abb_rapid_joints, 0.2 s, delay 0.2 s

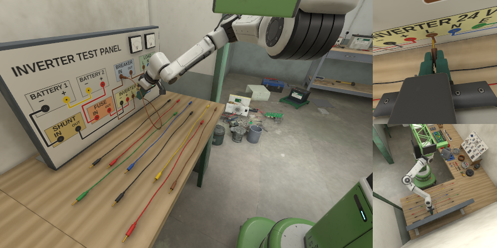R joints 64 89 -125 105 38 -38 74, 917 -170 124, 57 0 -82, 0 -100 0, 10. Torso joints 535. Base. Camera 388 475 518, 31 -76 -57, -91 -41 5
MoveAbsJ [63.8,89.3,-124.8,105.3,38.0,-38.0,73.9], vmax, fine, tool0;
g_MoveTo 10.1;
Set_torso [534.9];
Set_base [0.0,0.0,0.0];

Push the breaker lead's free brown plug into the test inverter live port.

MoveAbsJ [63.7,89.1,-124.8,105.0,37.9,-38.0,73.9], vmax, fine, tool0;
g_MoveTo 0.4;
Set_base [0.1,0.0,0.0];
